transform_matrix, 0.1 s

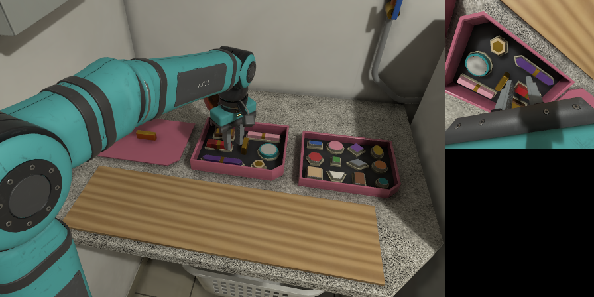R 604 -211 64, 0 0 -100, -67 74 0, 27. Camera -86 -274 678, 73 10 -68, 11 -99 -2
matrix: -0.740 -0.673 -0.002 0.604 -0.673 0.740 0.003 -0.211 -0.001 0.003 -1.000 0.064; gripper: 0.027

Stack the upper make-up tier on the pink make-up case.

matrix: -0.922 -0.388 0.001 0.618 -0.388 0.922 0.000 -0.224 -0.001 0.000 -1.000 0.063
